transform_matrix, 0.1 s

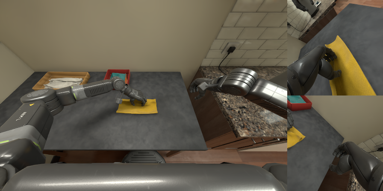R 394 -282 173, 0 0 -100, 99 14 0, 34, tips 15 22 124, 21 71 125, 4 71 125, -12 71 121, -27 74 109. L 423 38 19, 0 0 -100, -1 100 0, 45, tips 15 -17 124, 21 -77 125, 4 -77 125, -13 -78 122, -28 -80 110. Base. Head 0 53. Camera 67 -1 593, 60 0 -80, 0 -100 0
right matrix: -0.139 0.990 0.000 0.394 0.990 0.139 0.003 -0.282 0.003 0.000 -1.000 0.173; gripper: 0.034; thumb: 0.015 0.022 0.124; index: 0.021 0.071 0.125; middle: 0.004 0.071 0.125; ring: -0.012 0.071 0.121; little: -0.027 0.074 0.109
left matrix: -1.000 -0.005 -0.004 0.423 -0.005 1.000 0.000 0.038 0.004 0.000 -1.000 0.019; gripper: 0.045; thumb: 0.015 -0.017 0.124; index: 0.021 -0.077 0.125; middle: 0.004 -0.077 0.125; ring: -0.013 -0.078 0.122; little: -0.028 -0.080 0.110
base: 0.000 0.000 0.000
head: 0.000 0.918

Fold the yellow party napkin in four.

right matrix: -0.139 0.990 0.000 0.394 0.990 0.139 0.002 -0.282 0.002 0.000 -1.000 0.173; middle: 0.004 0.072 0.125; little: -0.027 0.074 0.110
left matrix: -1.000 -0.006 -0.005 0.423 -0.006 1.000 0.000 0.038 0.005 0.000 -1.000 0.014; ring: -0.013 -0.077 0.122; little: -0.027 -0.080 0.110
